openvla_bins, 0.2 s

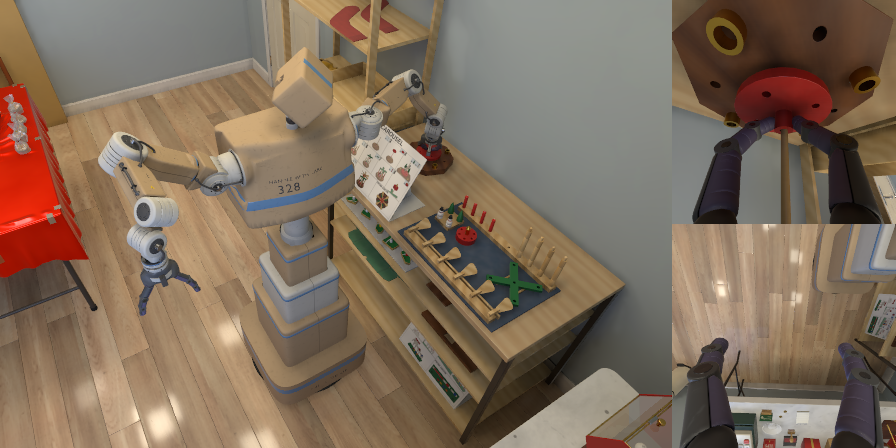R -442 200 1287, -2 69 72, 85 -36 37, 126, tips 0 -74 146, 0 74 147. L 429 -347 2217, 11 22 97, -98 -16 14, 16, tips 0 16 146, 0 -16 146. Base. Camera 1417, 2 -70 -72

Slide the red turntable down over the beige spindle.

128 128 128 128 128 128 255 128 128 128 128 128 128 128 128 128 128 128 128 44 128 132 128 128 123 128 128 128 128
